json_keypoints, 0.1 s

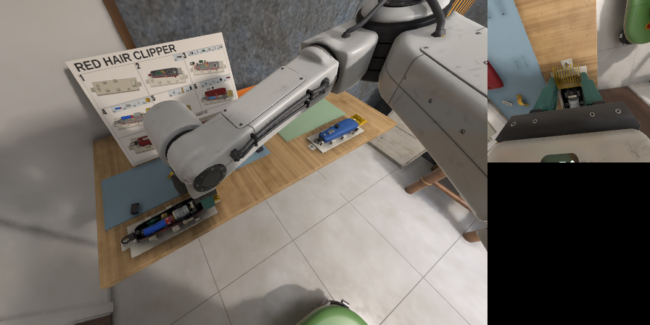R 712 166 900, 0 0 -100, -100 -2 0, 45. Base. Head -28 54. Camera 506 161 1299, 51 -27 -81, -47 -88 0
{"arm": {"points": [711.9, 165.4, 1020.3, 744.5, 166.5, 900.3, 679.4, 164.9, 900.2]}, "base": [0.0, 0.0, 0.000], "head": [-0.488, 0.950]}

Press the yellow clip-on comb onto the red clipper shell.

{"arm": {"points": [711.7, 165.6, 1018.4, 740.3, 166.9, 898.4, 683.1, 165.0, 898.4]}}
